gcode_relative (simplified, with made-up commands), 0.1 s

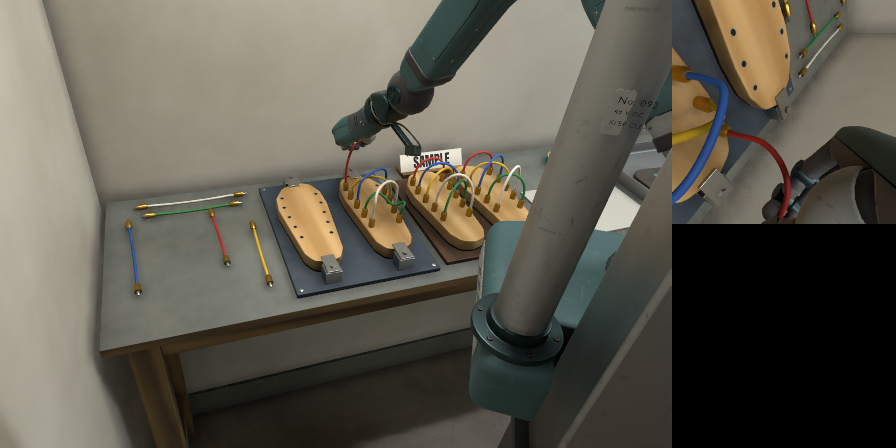R 470 452 111, 75 0 -66, -23 94 -26, 0, tips 16 39 124, 21 53 124, 4 50 122. Base. Camera -436 279 612, 77 18 -61, 27 -96 6

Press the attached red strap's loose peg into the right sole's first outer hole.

G91 G1 X-2.5 Y-3.3 Z-0.9 A2.2 B1.7 C-2.7 S0.0
